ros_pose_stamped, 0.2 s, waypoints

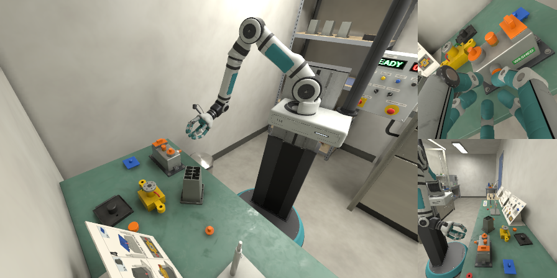R 361 -440 994, 89 -16 -42, -41 11 -91, 29, tips 0 -22 146, 21 -7 147, 13 18 147, -13 18 147, -21 -7 147. Base. Camera 1005 148 1559, -67 -48 -57, -61 79 4
pose: {position: {x: 0.3613, y: -0.4403, z: 0.9943}, orientation: {x: -0.530, y: 0.655, z: -0.407, w: 0.353}}
gripper: {position: 0.0286}
thumb: {thumb_x: 0.0000, thumb_y: -0.0223, thumb_z: 0.1461}
index: {index_x: 0.0210, index_y: -0.0071, index_z: 0.1467}
middle: {middle_x: 0.0133, middle_y: 0.0177, middle_z: 0.1468}
ring: {ring_x: -0.0133, ring_y: 0.0182, ring_z: 0.1469}
little: {little_x: -0.0215, little_y: -0.0072, little_z: 0.1465}
base: {forward: 0.0000, left: 0.0000, turn_left: 0.000}

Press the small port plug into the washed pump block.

finished: true
